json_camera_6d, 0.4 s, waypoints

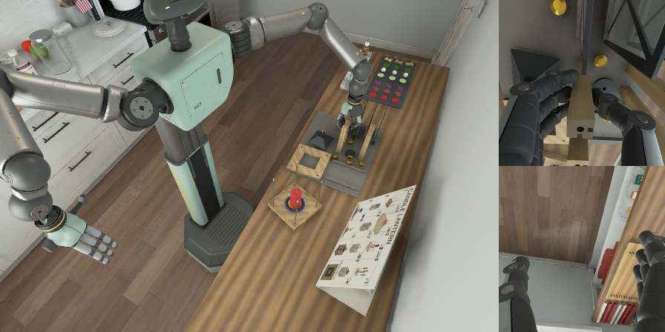R -451 221 826, 6 61 79, 97 16 -20, 126, tips 0 -75 145, 23 74 147, 0 74 147, -23 74 147. L 468 -193 1435, 6 60 80, 87 35 -33, 18, tips 0 18 144, 23 -13 145, 0 -18 147, -23 -14 145. Base. Camera 1188, -6 -60 -80
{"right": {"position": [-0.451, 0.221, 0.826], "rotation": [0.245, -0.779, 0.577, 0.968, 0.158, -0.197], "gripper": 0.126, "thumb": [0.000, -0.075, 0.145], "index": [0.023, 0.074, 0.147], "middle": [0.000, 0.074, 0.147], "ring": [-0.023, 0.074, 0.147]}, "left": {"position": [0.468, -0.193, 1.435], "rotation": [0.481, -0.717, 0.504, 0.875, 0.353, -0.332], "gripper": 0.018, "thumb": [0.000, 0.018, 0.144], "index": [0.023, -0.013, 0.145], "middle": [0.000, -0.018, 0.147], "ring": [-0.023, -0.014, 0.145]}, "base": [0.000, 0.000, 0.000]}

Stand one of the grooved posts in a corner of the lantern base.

{"right": {"position": [-0.451, 0.221, 0.826], "rotation": [0.245, -0.780, 0.576, 0.968, 0.157, -0.197], "gripper": 0.126, "thumb": [0.000, -0.075, 0.145], "index": [0.023, 0.074, 0.147], "middle": [0.000, 0.074, 0.147], "ring": [-0.023, 0.074, 0.147]}, "left": {"position": [0.465, -0.219, 1.401], "rotation": [0.474, -0.720, 0.507, 0.879, 0.347, -0.328], "gripper": 0.003, "thumb": [0.000, 0.013, 0.142], "index": [0.023, -0.012, 0.145], "middle": [0.000, -0.011, 0.145], "ring": [-0.023, -0.014, 0.145]}, "base": [0.000, 0.000, 0.000]}
